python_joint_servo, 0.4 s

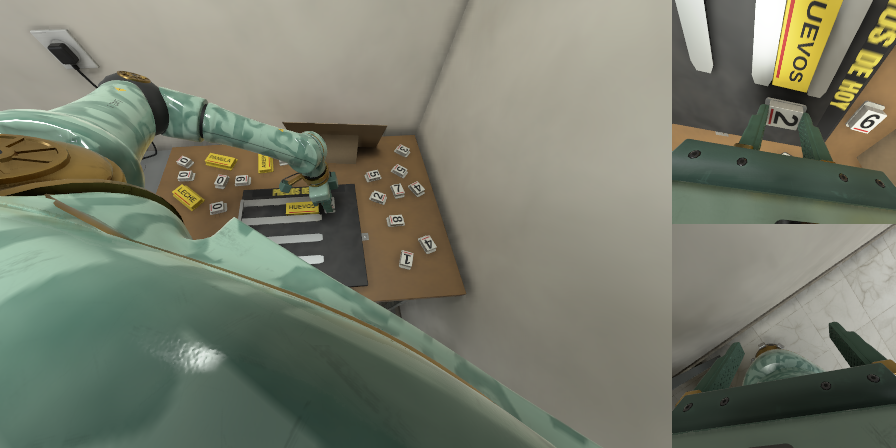R joints -27 5 -10 70 134 58 94, 55 -312 562, -3 -39 -92, -96 -23 13, 110. L joints 64 57 -96 108 79 -64 22, 397 245 846, 12 -17 -98, 81 59 0, 39. Torso joints 398. Base. Head 32 63. Camera 100 34 1415, 39 24 -89, 53 -85 0
right.servo_j([-0.472, 0.093, -0.178, 1.223, 2.332, 1.009, 1.634])
right.gripper.move(0.110)
left.servo_j([1.112, 0.991, -1.669, 1.893, 1.380, -1.124, 0.385])
left.gripper.move(0.039)
torso.move(0.398)
base.move(0.000, 0.000, 0.000)
head.move(0.557, 1.099)

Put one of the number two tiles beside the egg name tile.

left.servo_j([1.100, 0.988, -1.671, 1.884, 1.366, -1.113, 0.382])
left.gripper.move(0.000)
